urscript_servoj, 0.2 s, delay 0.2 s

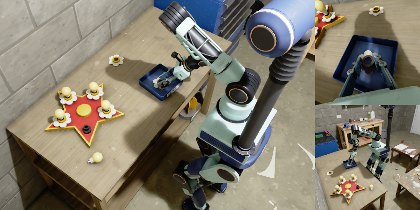R joints -7 58 -39 136 -54 -69 -160, 452 -87 32, 60 26 -76, 40 -92 0, 40. Torso joints 358. Camera -127 810 1260, 33 -49 -81, -81 -59 3
servoj([-0.1158, 1.0055, -0.6777, 2.3816, -0.9478, -1.2082, -2.7920])
rq_move(180)
set_torso([0.358])

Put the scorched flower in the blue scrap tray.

servoj([-0.1154, 1.0071, -0.6751, 2.3821, -0.9447, -1.2086, -2.7943])
rq_move(150)
